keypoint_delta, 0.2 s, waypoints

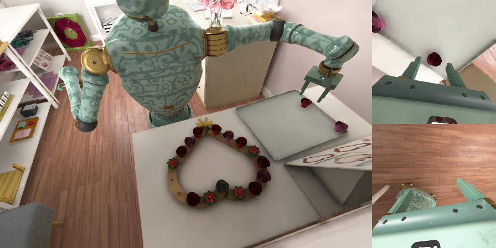R -657 700 808, -10 98 16, -50 -19 85, 110. L 517 546 585, -1 100 1, -74 -1 67, 63. Base. Camera 1398, -5 77 64, 100 6 0

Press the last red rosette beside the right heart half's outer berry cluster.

R500500499500501502498499501 L500500500500499501500500501 B500500500
